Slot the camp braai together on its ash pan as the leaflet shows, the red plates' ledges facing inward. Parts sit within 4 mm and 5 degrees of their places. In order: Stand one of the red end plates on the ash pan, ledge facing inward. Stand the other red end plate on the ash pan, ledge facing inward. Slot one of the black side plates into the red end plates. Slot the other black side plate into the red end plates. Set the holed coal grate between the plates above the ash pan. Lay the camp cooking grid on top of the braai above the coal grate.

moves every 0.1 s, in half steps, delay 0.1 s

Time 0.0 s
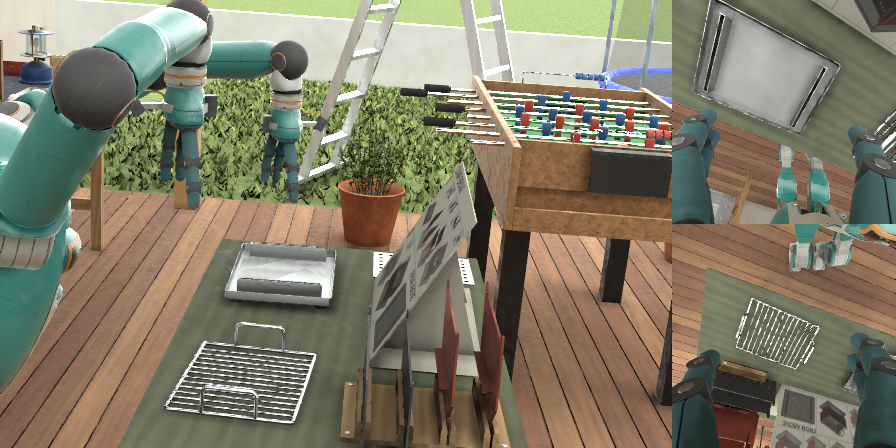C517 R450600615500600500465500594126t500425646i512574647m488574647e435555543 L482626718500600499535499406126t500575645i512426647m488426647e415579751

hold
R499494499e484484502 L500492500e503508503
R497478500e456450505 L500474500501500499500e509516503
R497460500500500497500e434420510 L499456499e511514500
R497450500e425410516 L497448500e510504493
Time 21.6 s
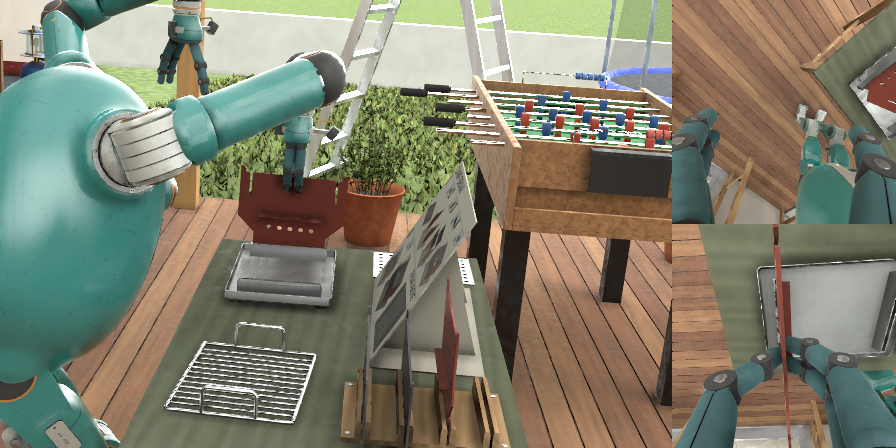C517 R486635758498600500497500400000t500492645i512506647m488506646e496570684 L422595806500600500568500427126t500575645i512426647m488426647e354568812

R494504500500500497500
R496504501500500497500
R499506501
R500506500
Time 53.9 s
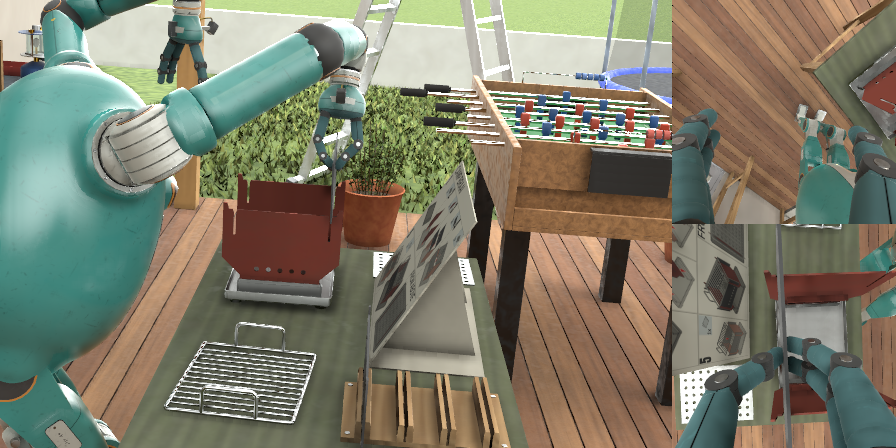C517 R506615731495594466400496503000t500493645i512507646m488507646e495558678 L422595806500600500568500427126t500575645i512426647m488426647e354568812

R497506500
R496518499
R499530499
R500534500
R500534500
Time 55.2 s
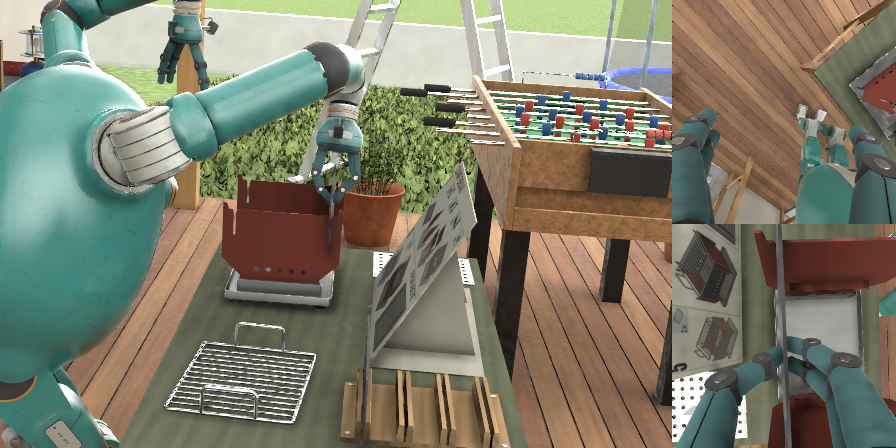C517 R506633732495594466400496503000t500493645i512507646m488507646e497566680 L422595805500600500568500427126t500575645i512426647m488426647e354568812

R499520501501500501500
R497514500
R497510500
hold
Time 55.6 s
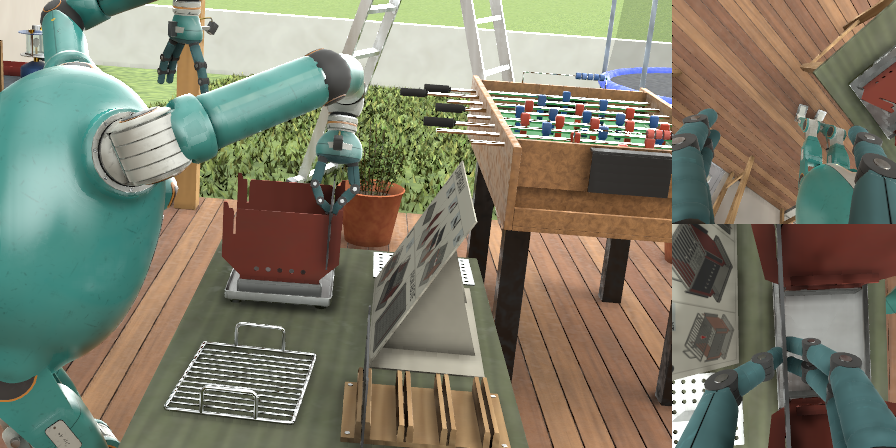C517 R506638733495594466400495503000t500493645i512507646m488507646e498569680 L422595806500600500568500427126t500575645i512426647m488426647e354568812

hold
R499500499t500518490i500486493m500485492
Rt500506497i500495498m500495498
Rt500499500i500501500m500501500
R497496500t500498500i500502500m500502500
R499488501t500497500i500504500m500503500
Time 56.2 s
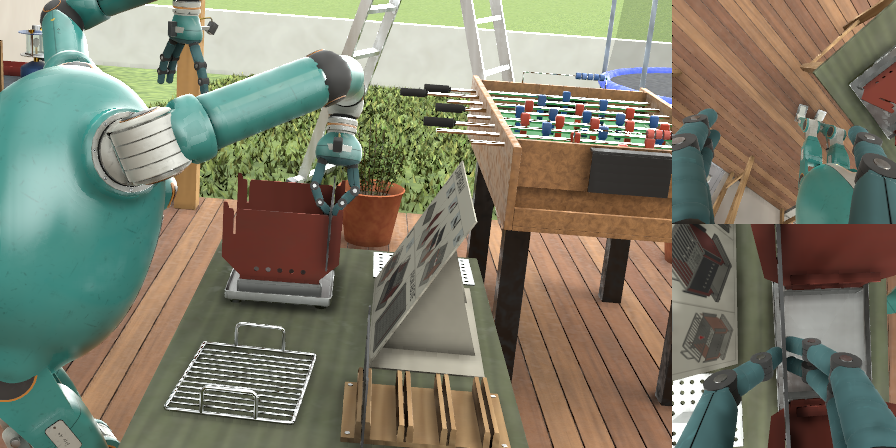C517 R506639733494594466400495503000t500491645i512508646m488507646e498569680 L422595806500600500568500427126t500575645i512426647m488426647e354568812

R500478500t500497500i500504500m500504500
R500456494499500499500t500489499i500511500m500512500
R501438482
R504432462t500492500
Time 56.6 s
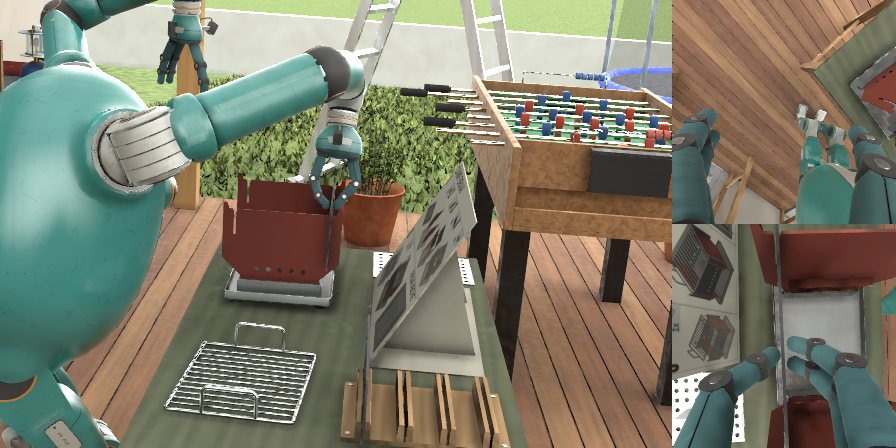C517 R506634732495594466400495503009t500486645i512512646m488512646e498566680 L422595806500600500568500427126t500575645i512426647m488426647e354568812

R507442442501500499500
R509458419e518452422
R513474404499500499500
R515490394
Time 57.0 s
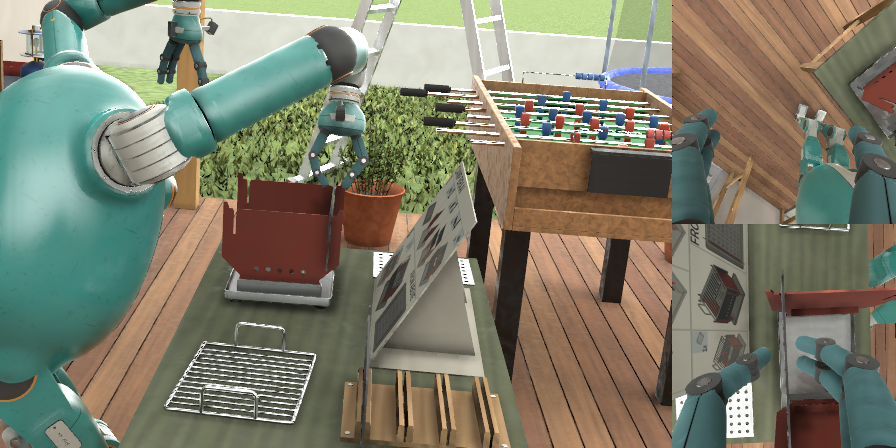C517 R507621720496594467400497503024t500478645i512520646m488520646e500556667 L422596806500600500568500427126t500575645i512426647m488426647e354568812

R515500391
R513506392500500500500
R513510392
R515512391499502499500
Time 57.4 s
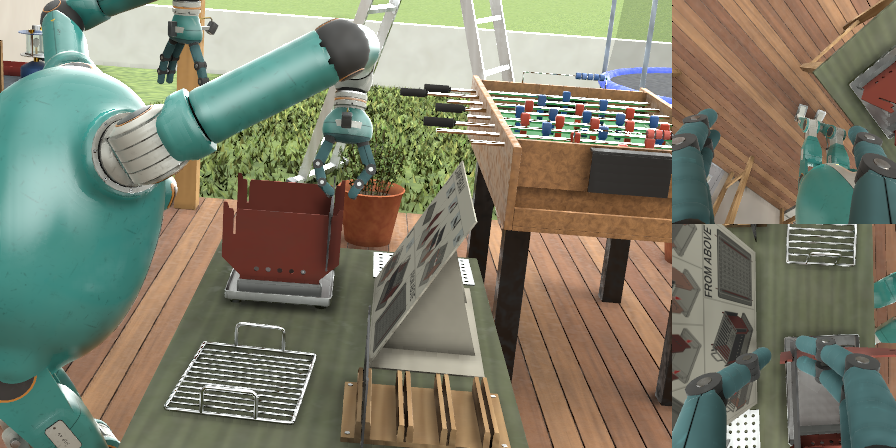C517 R510621697497594466400497503025t500478645i512520646m488520646e504552644 L422595805500600500568500427126t500575645i512426647m488426647e354568812

R515514391e496504398
R515514391499500499500e489506400
R515516391e485514398
R515518394e481522400
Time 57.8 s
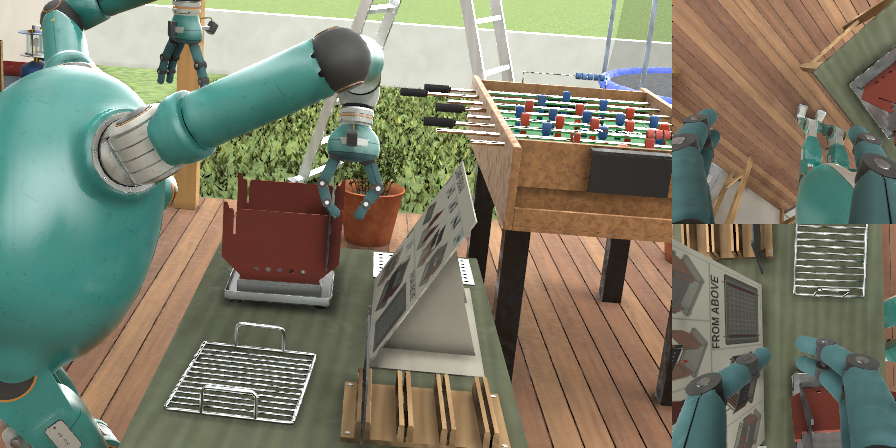C517 R513624673497594466400498503025t500478645i512520646m488520646e504553621 L422595806500600500568500427126t500575645i512426647m488426647e354568812

R513518392e474526401
R513518392499500499500
R515520394
R513522392
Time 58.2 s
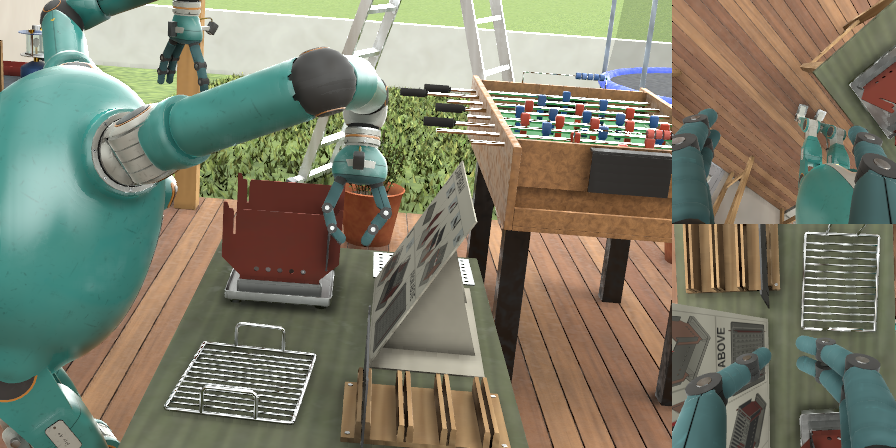C517 R516628650498594466400499503025t500478645i512520646m488520646e498559599 L422596806500600500568500427126t500575645i512426647m488426647e354568812

R513524392499500499500
R515526394
R513528395
R511532395
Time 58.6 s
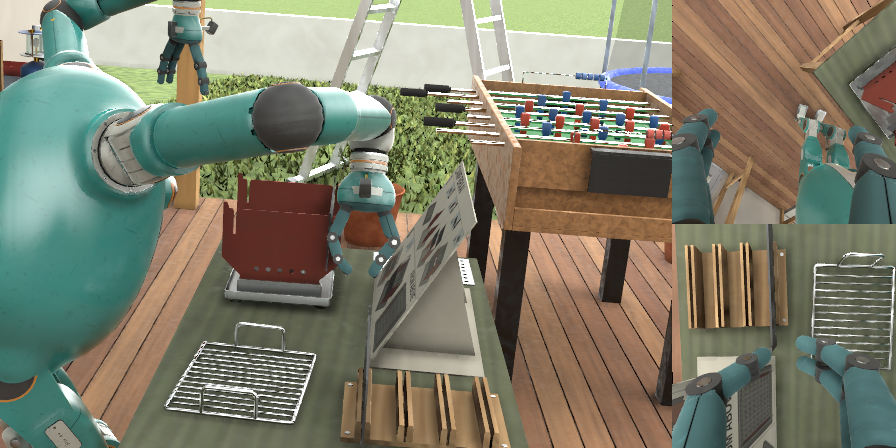C517 R519633626498594466400499503025t500478645i512520646m488520646e487568580 L422595805500600500568500427126t500575645i512426647m488426647e354568812

R512532397500500497500
R512530408
R509528422e455530466
R507520445
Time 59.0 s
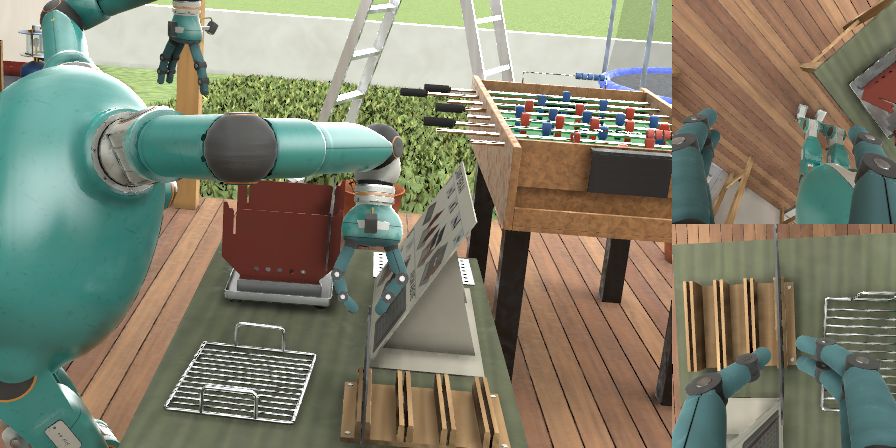C517 R521640604499594467400500503025t500478645i512520646m488520646e474576567 L422595805500600500568500427126t500575645i512426647m488426647e354568812

R504512467499500499500
R501506484
hold
hold
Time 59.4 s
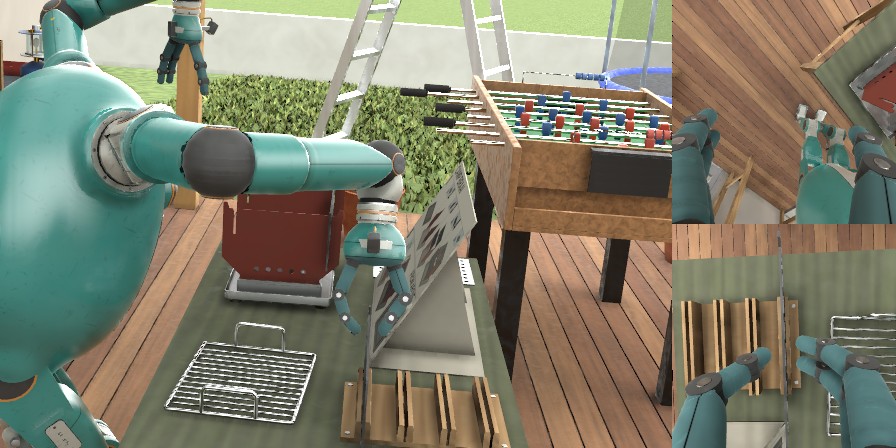C517 R522644596499594466400500503025t500478645i512520646m488520646e469580564 L422595805500600500568500427126t500575645i512426647m488426647e354568812

hold
hold
hold
R501500501
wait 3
R500518500t500505500i500496500m500496500
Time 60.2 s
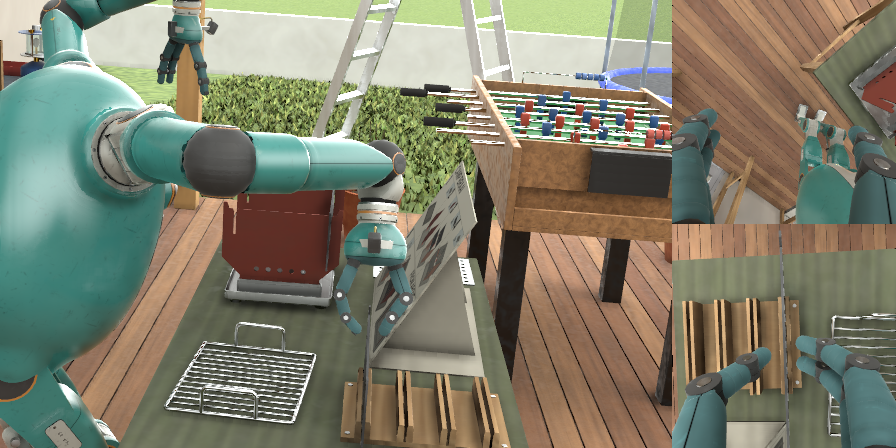C517 R522644596499594466400500503025t500478645i512520646m488520646e469579564 L422595805500600500568500427126t500575645i512426647m488426647e354568812

R499534499500502500500
R499546499t500505500m500496500
R500550500t500505500i500496500m500496500
R500542500t500505500i500496500m500496500
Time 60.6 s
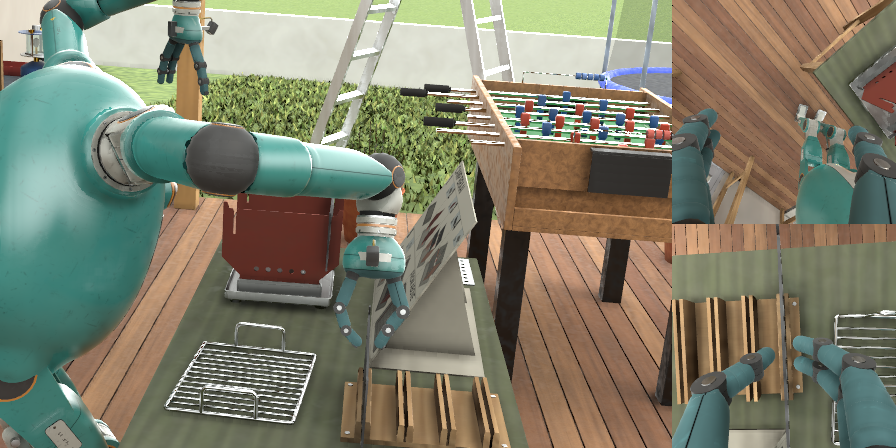C517 R522650596499594466400500504017t500483645i512517646m488517646e470579565 L422595805500600500568500427126t500575645i512426647m488426647e354568812

R500528500t500505500i500496500m500496500
R500514500t500505500i500496500m500496500
Rt500505500i500496500m500496500
Rt500505500i500496500m500496500
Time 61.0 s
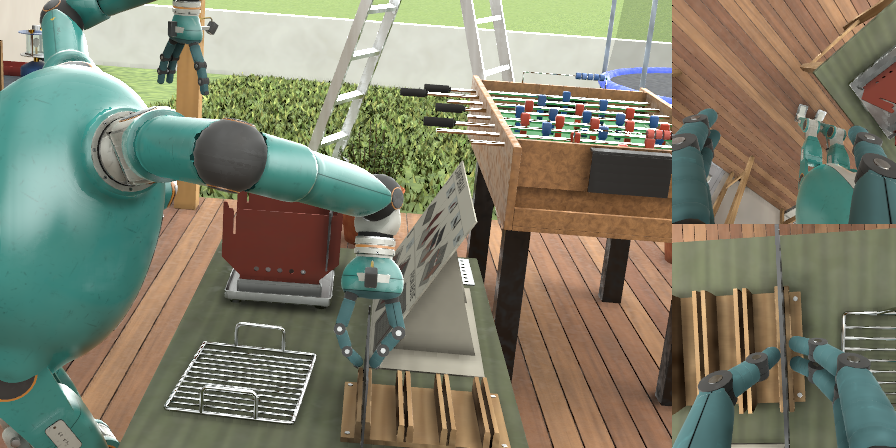C517 R522657596499594466400500504007t500488645i512512646m488513646e472578566 L422595805500600500568500427126t500575645i512426647m488426647e354568812

Rt500505500i500496500m500496500
Rt500502500i500496500m500496500
Ri500499500m500499500
Rt500510495i500493497m500493497
Rt500520489i500486493m500486493
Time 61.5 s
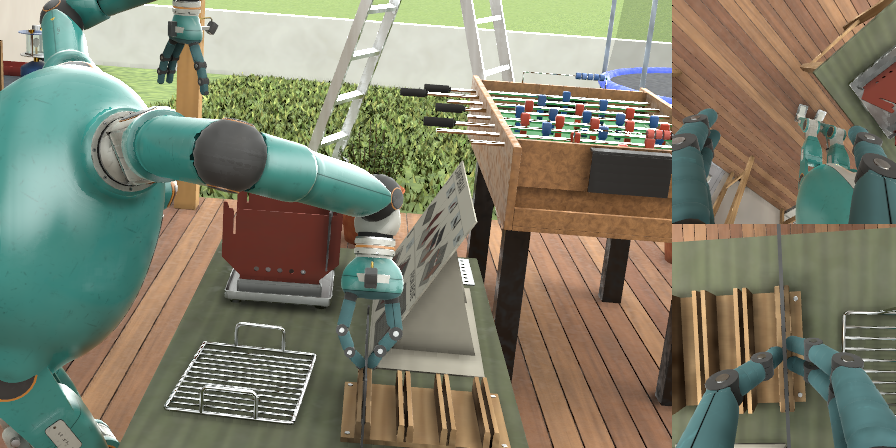C517 R522656596499594466400501504000t500492646i512509647m488509647e472578566 L422595805500600500568500427126t500575645i512426647m488426647e354568812

R500496500t500526484i500481490m500481490
R500490500
R500476500i500480490m500481490
R501462501
R501450501
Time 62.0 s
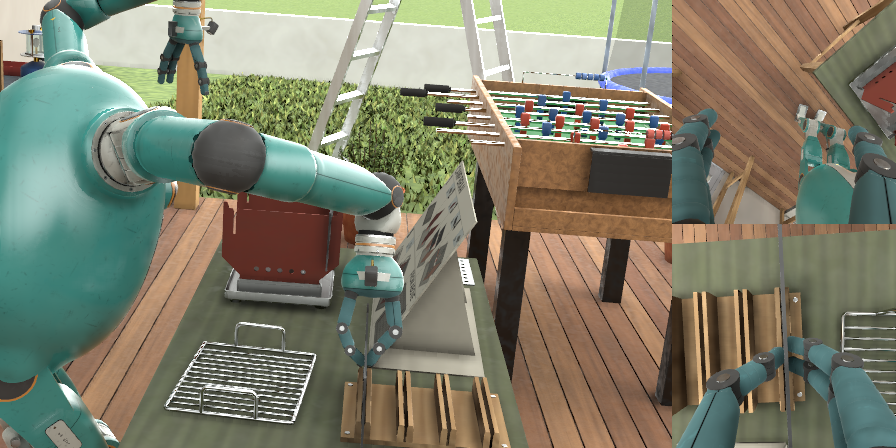C517 R522655595499594466400501504000t500494645i512508646m488508646e471578566 L422595805500600500568500427126t500575645i512426647m488426647e354568812

R500442503
R499450501
R499464501
R500480500
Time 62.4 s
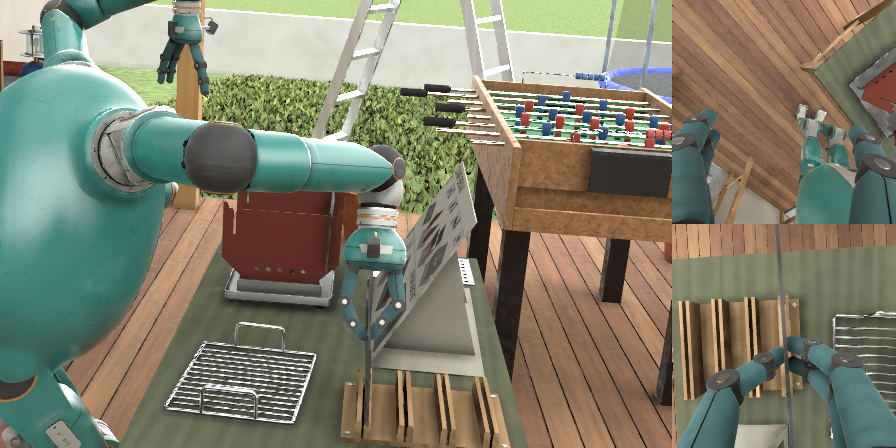C517 R522645596499594466400501504000t500494645i512508646m488508646e469578564 L422595805500600500568500427126t500575645i512426647m488426647e354568812

hold
hold
hold
R499492507
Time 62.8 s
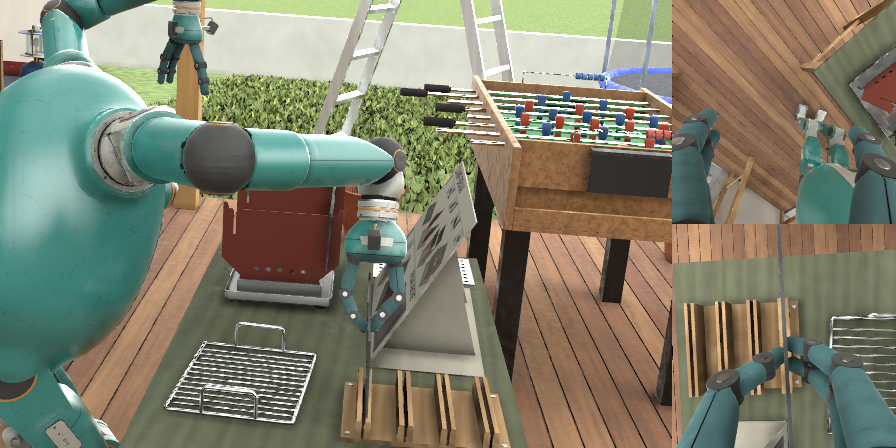C517 R522642596499594466400500504000t500494645i512508646m488508646e469578564 L422595805500600500568500427126t500575645i512426647m488426647e354568812

R494486514
R490478527
R483472540
R479466555
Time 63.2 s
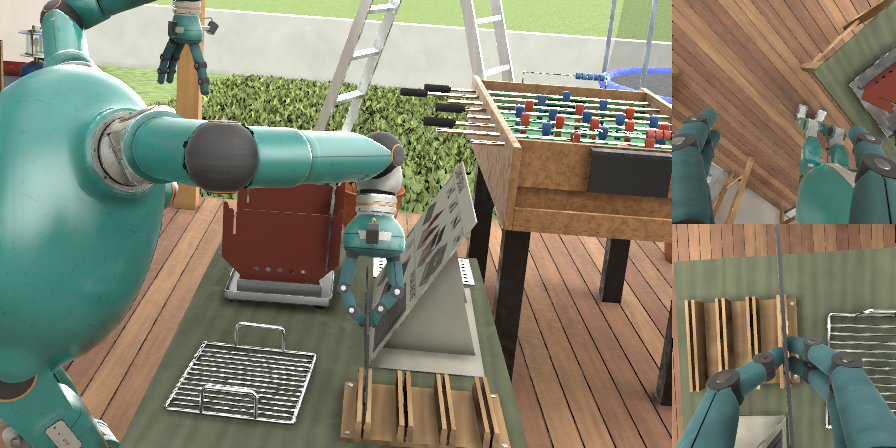C517 R520640600499594466400501504000t500494645i512508646m488508646e471577565 L422595805500600500568500427126t500575645i512426647m488426647e354568812

R475460568
R469452579
R465450587
R465452589500500503500
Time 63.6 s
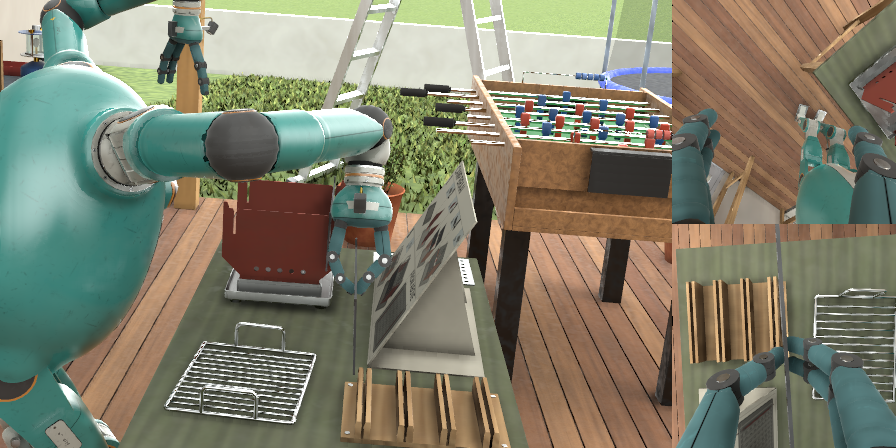C517 R516632612499594466400501504000t500494645i512508646m488508646e476574569 L422595805500600500568500427126t500575645i512426647m488426647e354568812

R464454591
R465456589501502501500
R464456591e544454566
R465456592e540450573
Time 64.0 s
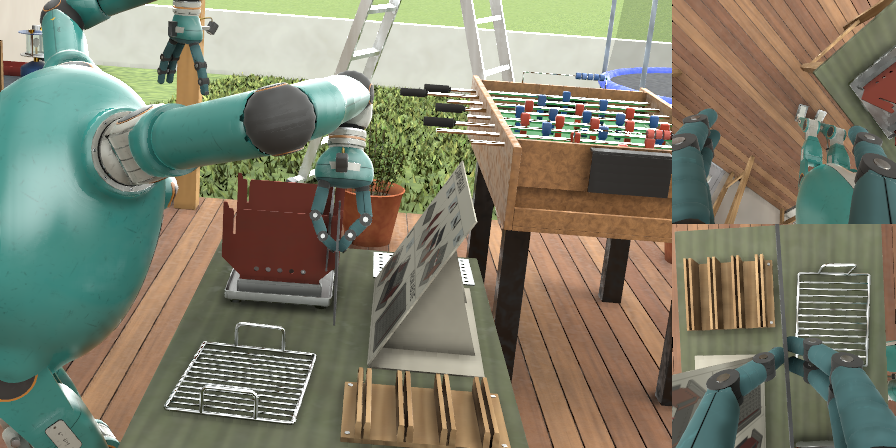C517 R507621634499594466400500504000t500494645i512508646m488508646e490564584 L422595805500600500568500427126t500575645i512426647m488426647e354568812

R465458592e536450578
R465460592500500503500e533452583
R465460595e526452587
R465464595e520456593
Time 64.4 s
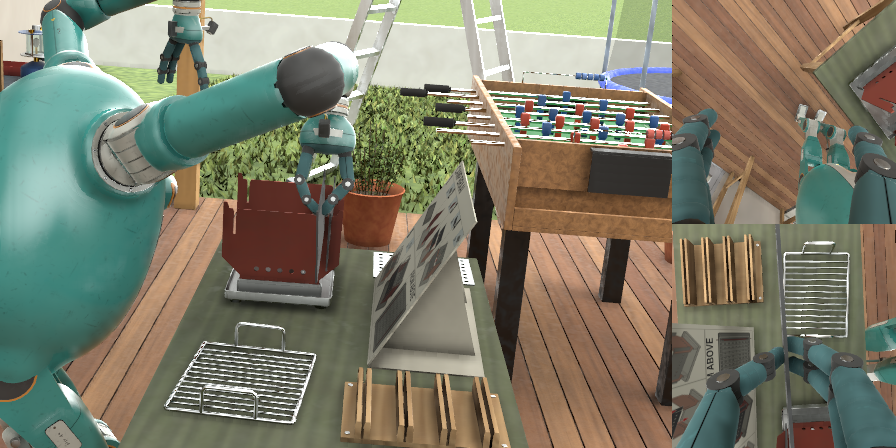C517 R501614652498594466400500504000t500494645i512508646m488508646e496556598 L422595805500600500568500427126t500575645i512426647m488426647e354568812

R465466595501500501500e513460592
R464466596e506460593
R464472594501502501500e502468595
R464476594e499474595
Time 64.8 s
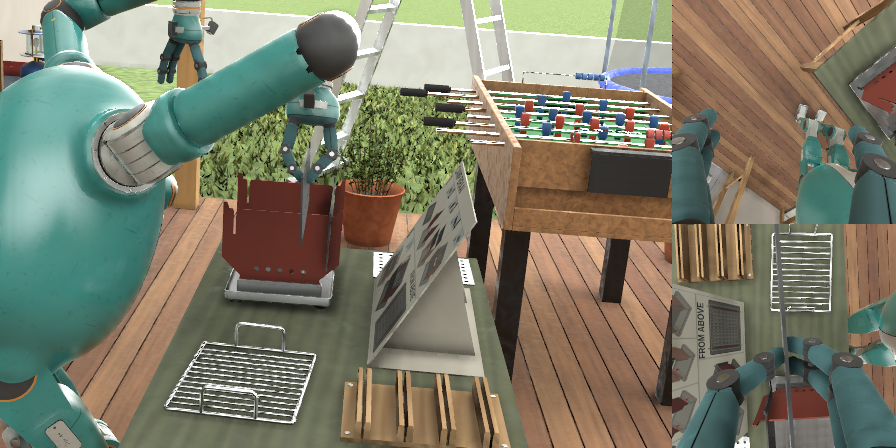C517 R493607673498594466400499504000t500494645i512508646m488508646e499547618 L422595805500600500568500427126t500575645i512426647m488426647e354568812

R463482598501500501500e494478598
R458486596500500503500e488482598
R455490594500500503500e484488596
R453492594e478492593
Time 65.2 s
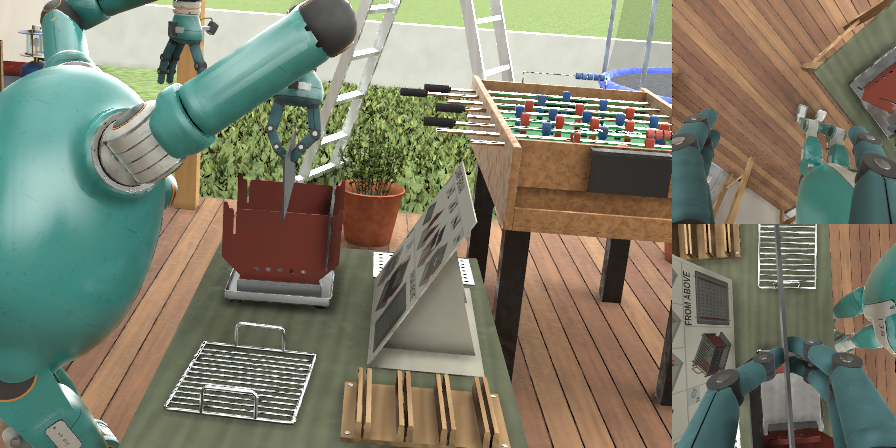C517 R485603693496594466400498505000t500494645i512508646m488508646e498542640 L422596806500600500568500427126t500575645i512426647m488426647e354568812

R451498592e474496592
R448506589501500501500e471502592
R450510585e468506586
R452518577e469514579
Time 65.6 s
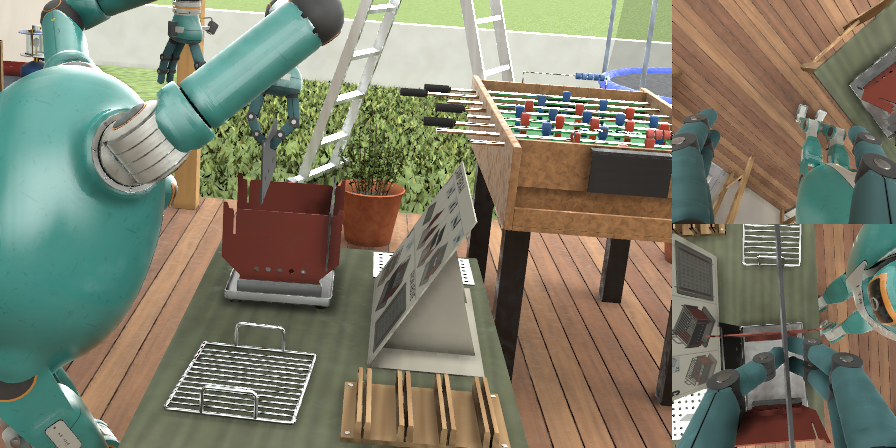C517 R474603714496594466400497505000t500494645i512508646m488508646e493541661 L422595806500600500568500427126t500575645i512426647m488426647e354568812

R458518568e469514568
R465518555e474514555
R473516541e479512541
R483514526e487510524
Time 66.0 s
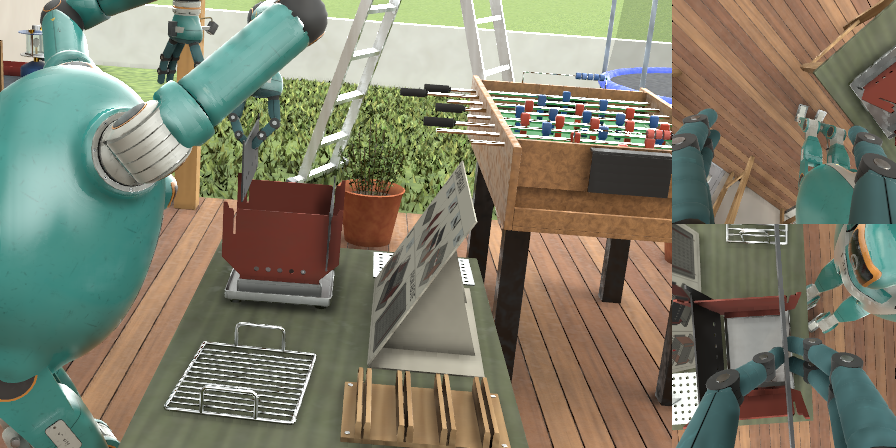C517 R465608729495594466400497505000t500494645i512508646m488508646e486544677 L422595806500600500568500427126t500575645i512426647m488426647e354568812

R490508516e492506514
Re497502506
hold
hold
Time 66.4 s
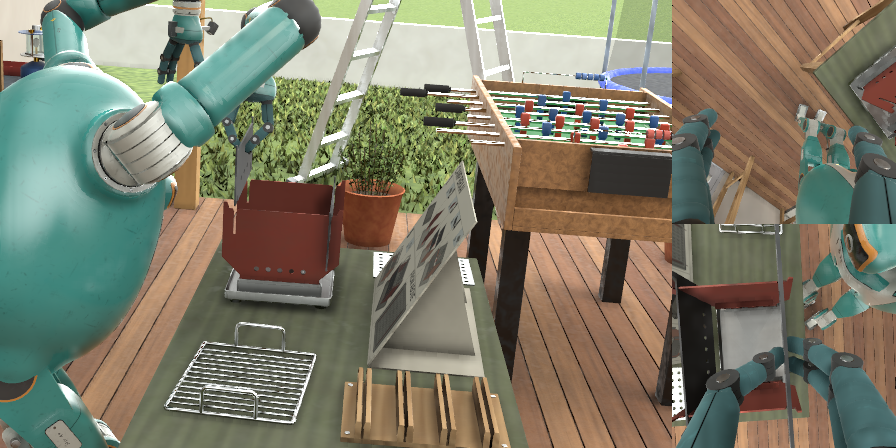C517 R463610733495594466400497505000t500494645i512508646m488508646e484546681 L422595806500600500568500427126t500575645i512426647m488426647e354568812

R500498500
hold
R500500500t500523486
R499502499
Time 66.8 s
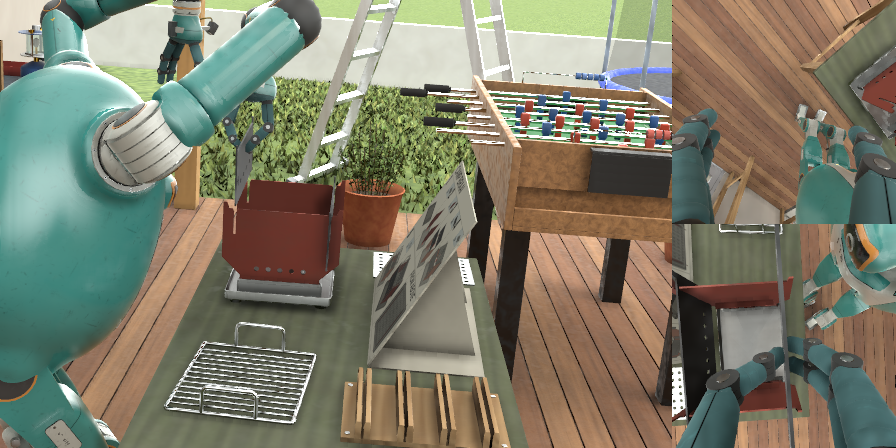C517 R463610733495594467400497505000t500494645i512508646m488508646e484546681 L422595806500600500568500427126t500575645i512426647m488426647e354568812

R499504499500502500500
R499504499
R499504499
R499506499
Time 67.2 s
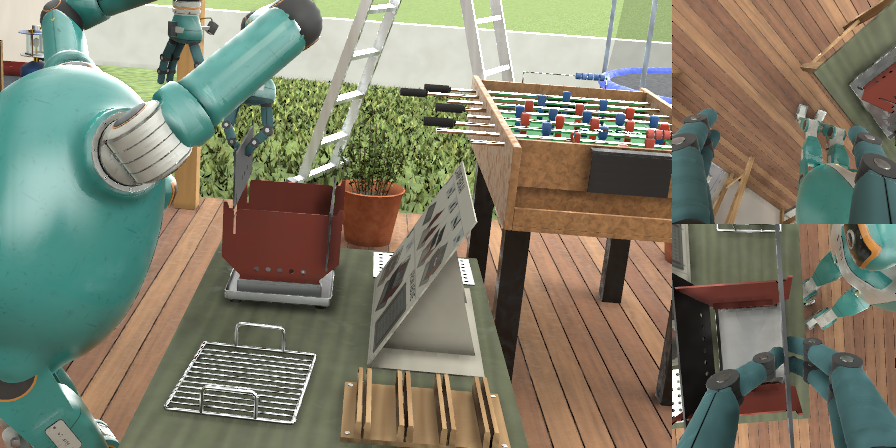C517 R463612732495594467400497506000t500494645i512508646m488508646e485547681 L422595806500600500568500427126t500575645i512426647m488426647e354568812

R499506499
R499508499
R499508501
R499508501
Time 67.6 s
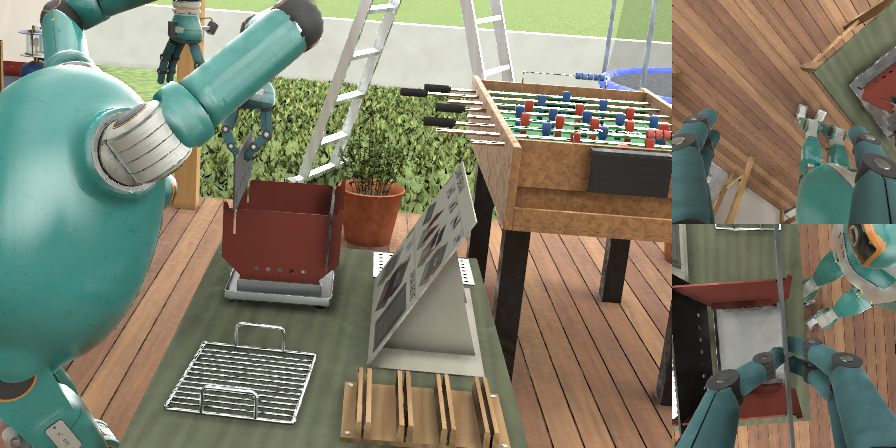C517 R462614732495594466400497506000t500494645i512508646m488508646e485547681 L422595806500600500568500427126t500575645i512426647m488426647e354568812

hold
hold
hold
R500496500
R500498500
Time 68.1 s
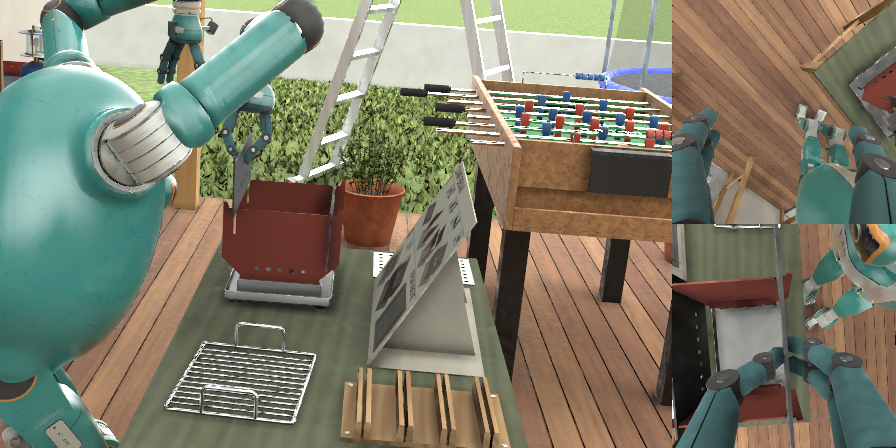C517 R462616732495594467400497506000t500494645i512508646m488508646e485548681 L422595806500600500568500427126t500575645i512426647m488426647e354568812

R500508500
R500518500
R500528500
R500534500
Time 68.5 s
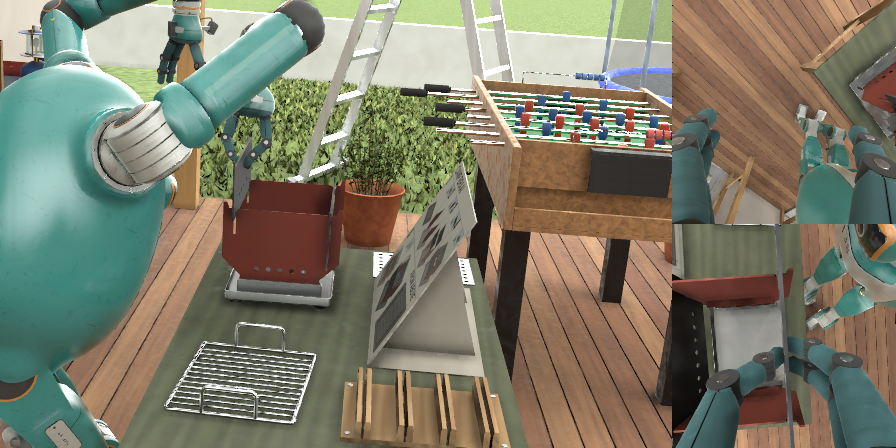C517 R463619732495594467400497506000t500494645i512508646m488508646e486549682 L422595806500600500568500427126t500575645i512426647m488426647e354568812

R499534499
R500530500
R500524500
R499522501501500501500
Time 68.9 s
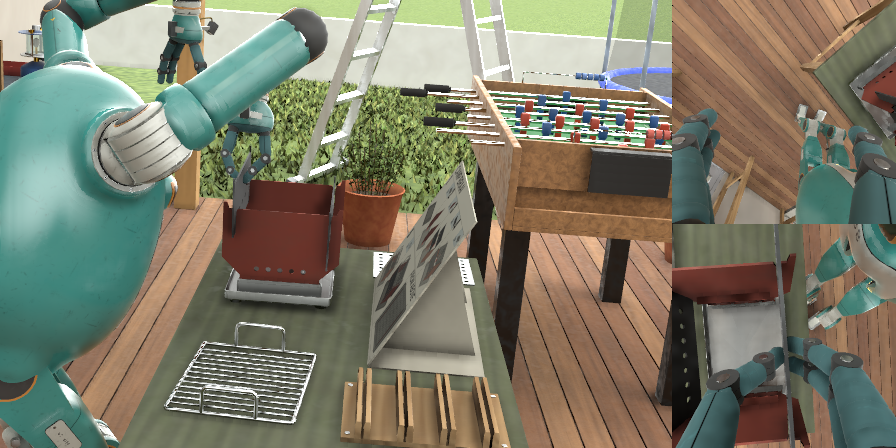C517 R463627732495594466400497506000t500494645i512508646m488508646e488553683 L422595806500600500568500427126t500575645i512426647m488426647e354568812

R500522503
R500526503
R500528503
R500528503
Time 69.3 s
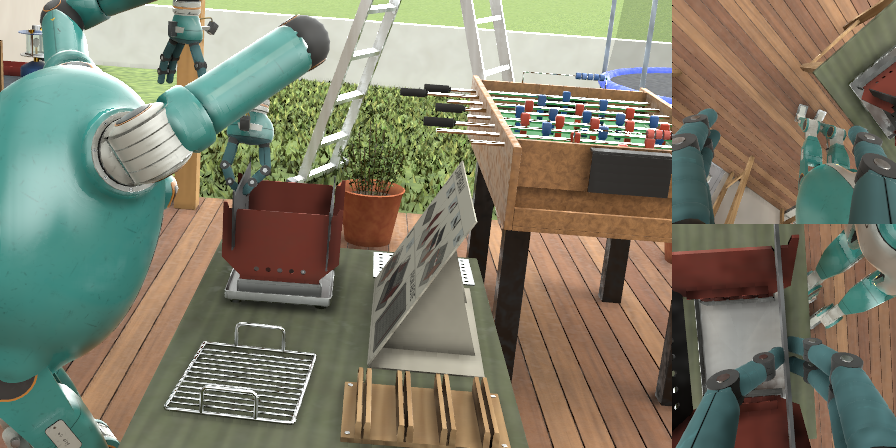C517 R463632733495594467400496506000t500494645i512508646m488508646e488555684 L422595805500600500568500427126t500575645i512426647m488426647e354568812

R500524503
R499520501
R499514501
R500508500
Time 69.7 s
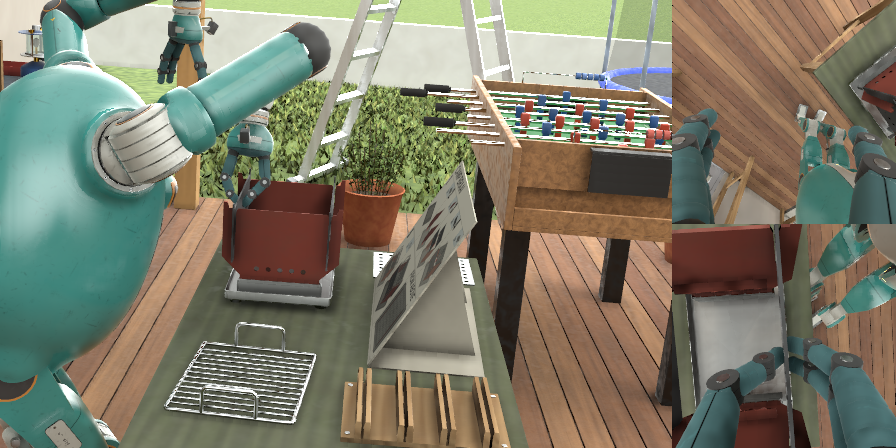C517 R463638733495594467400497506000t500494645i512508646m488508646e489559686 L422595806500600500568500427126t500575645i512426647m488426647e354568812

R500502500
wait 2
R499504499t500512494i500489495m500490495
R499502499t500499500i500499500m500499500
Rt500498500i500502500m500502500
R500500500t500498500i500503500m500503500
R500490500t500497500i500504500m500504500
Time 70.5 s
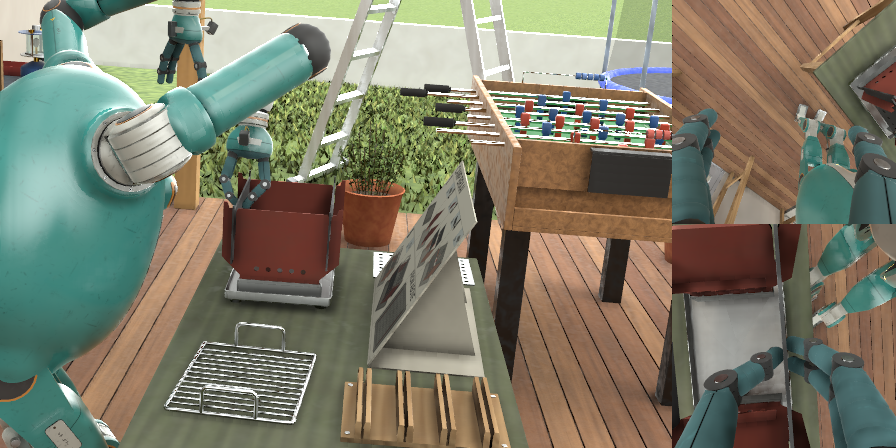C517 R463639733495594467400496506001t500491646i512509646m488510646e489559686 L422595806500600500568500427126t500575645i512426647m488426647e354568812

R500476500t500491500i500508500m500508500
R500456500t500487499i500509500m500510500
R501444499t500490500i500508500m500507500
R501450501m500504500
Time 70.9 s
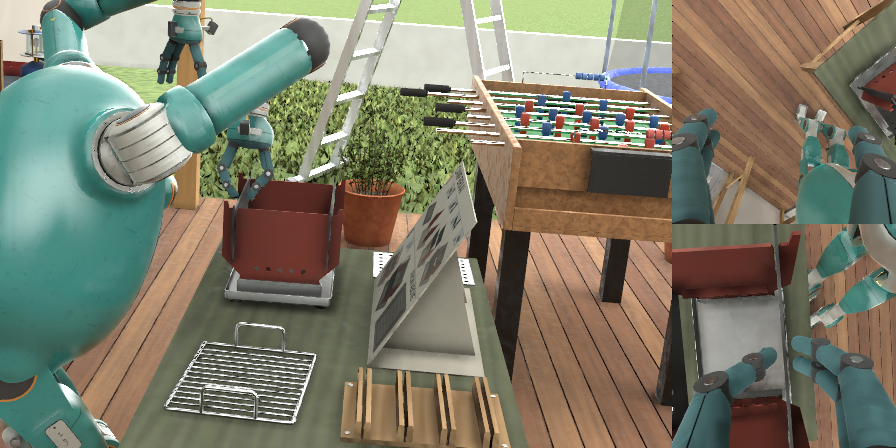C517 R463632733495594467400497506018t500482645i512517646m488518646e489557685 L422595806500600500568500427126t500575645i512426647m488426647e354568812

R500464500
R500482500
hold
R500500500
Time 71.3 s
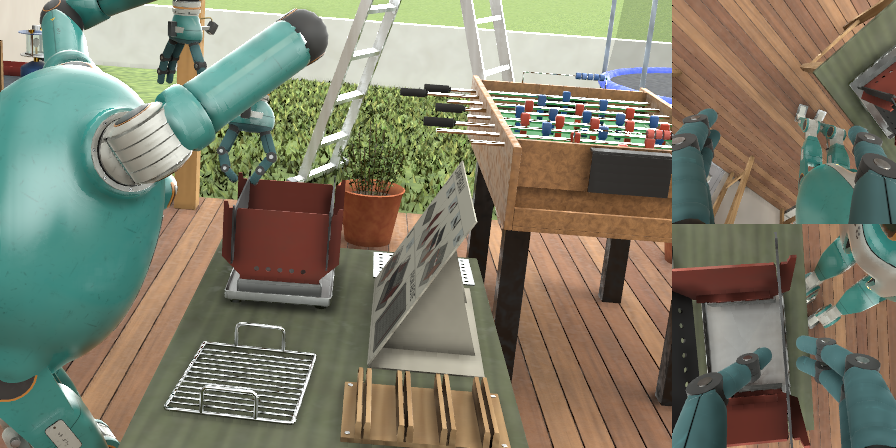C517 R463626733495594467400496506024t500479645i512520646m488520646e488553683 L422595805500600500568500427126t500575645i512426647m488426647e354568812

Re493492501
hold
hold
hold
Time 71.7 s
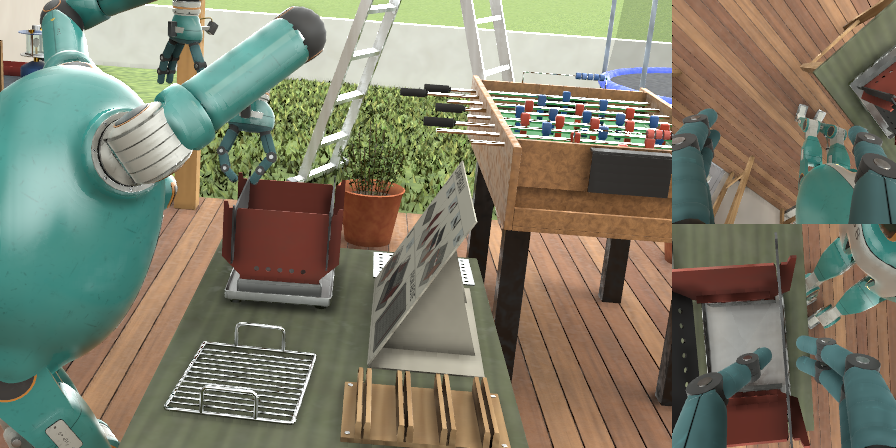C517 R463626733495594467400496506024t500479645i512520646m488520646e487552683 L422595805500600500568500427126t500575645i512426647m488426647e354568812

B500502494
B499506484
B498510472
B498514461
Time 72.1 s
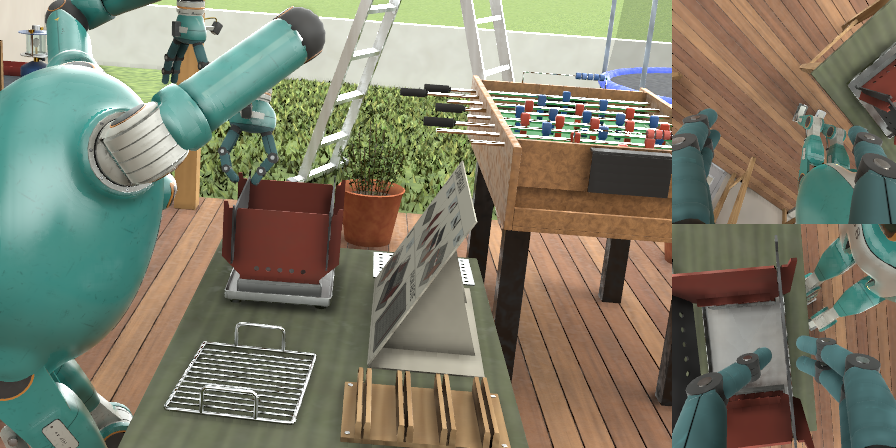C517 R464626732494594467400496509024t500479645i512520646m488520646e486552682 L425595805500600500566500425126t500575645i512426647m488426647e356568813

B498518450
B498521442
B498524435
B497526428
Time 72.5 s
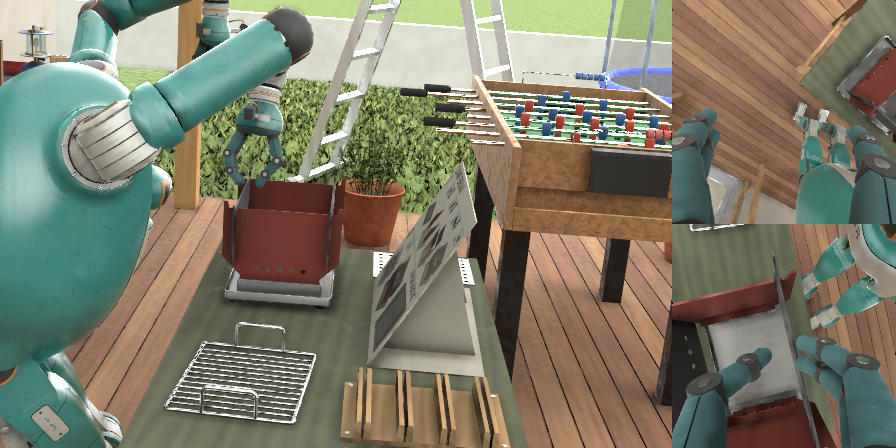C517 R466626727489594469403496524024t500479645i512520646m488520646e482552675 L440595806500600500553500415126t500575645i512426647m488426647e371568823

B497527425
B498528423
B498529421
B497528423
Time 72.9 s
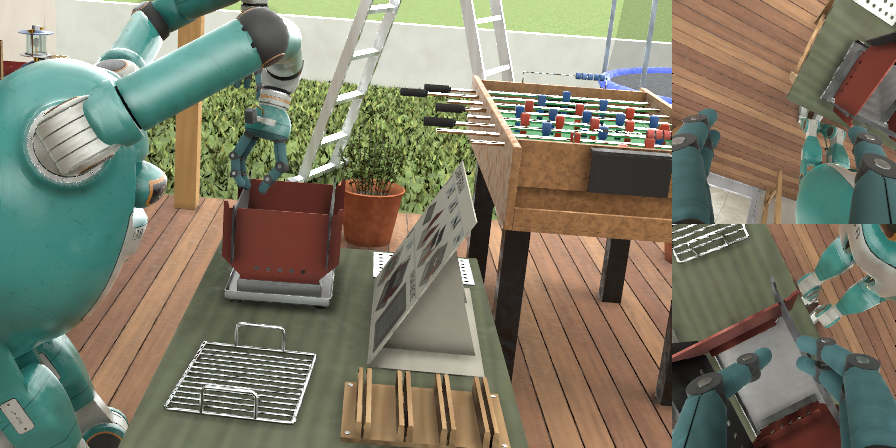C517 R469625719482594472411496546024t500479645i512520646m488520646e472552665 L461595801500600500532500405126t500575645i512426647m488426647e398568834

B497527425
B498525430
B498523437
B498520445
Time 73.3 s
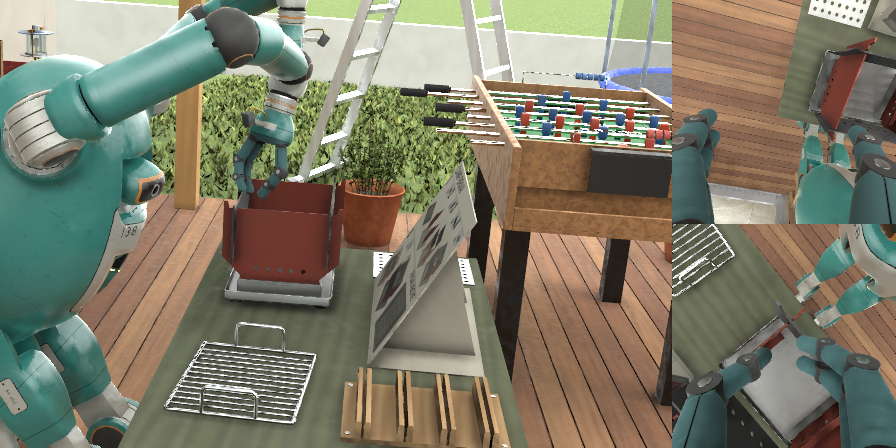C517 R470625710476594477423496564024t500479645i512520646m488520646e461552657 L480595793500600500511500401126t500575645i512426647m488426647e427568838

B498517454
B498513465
B499508476
B499504487
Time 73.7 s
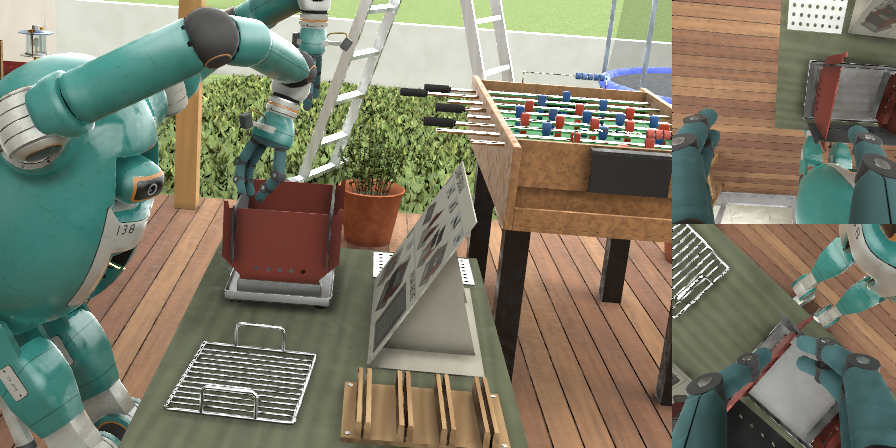C517 R470626706473594480432496573024t500479645i512520646m488520646e453552653 L491595786500600500498500400126t500575645i512426647m488426647e445568838

hold
hold
hold
hold
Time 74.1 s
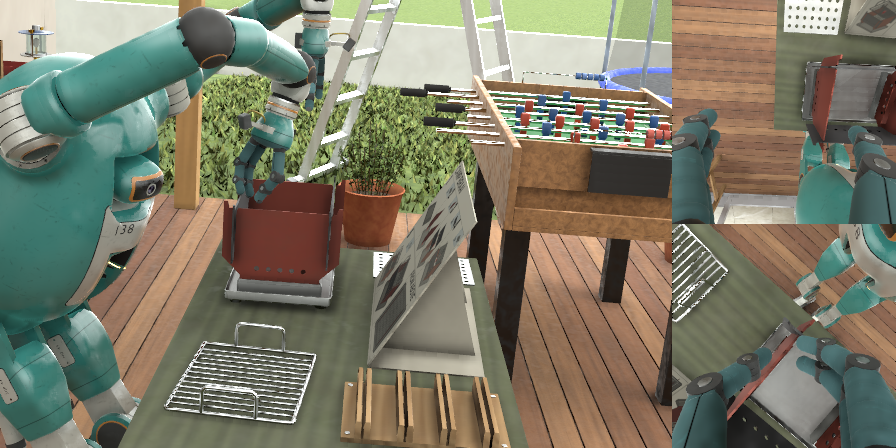C517 R470626705473594480433496574024t500479645i512520646m488520646e452552653 L492595785500600500497500400126t500575645i512426647m488426647e448568837

hold
R499494493500496500500 L507506499t500492500i500509500m500509500
R494486483501492499500 L516516496t500488500i500512500m500512500
R490472470503484497500 L530530490t500489500i500511500m500511500
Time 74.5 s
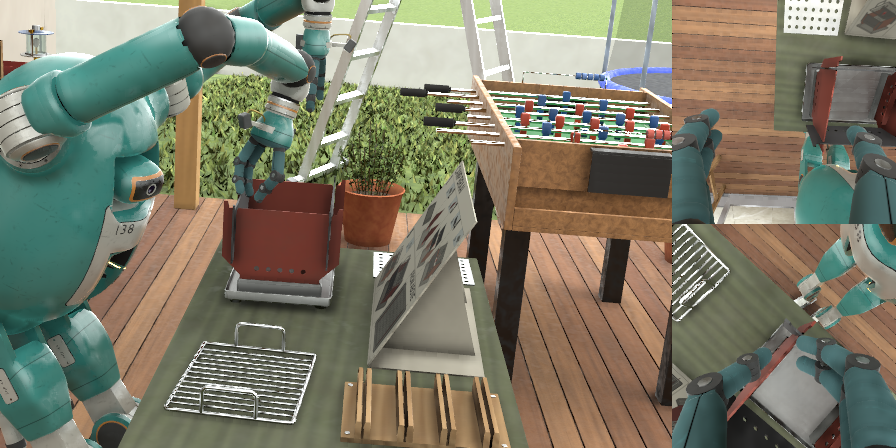C517 R469625704474594480432496573024t500479645i512520646m488520646e452552652 L493596785500600500497500400123t500571646i512431647m488431647e448568837

R484462456504478496500 L545542486t500491499i500511499m500511499
R481456442504472496500 L556554483t500493500i500511500m500511500
R480454432504466496500 L564562481t500494500i500511500m500511500
R478458428504464496500 L566564481t500494500i500512500m500512500
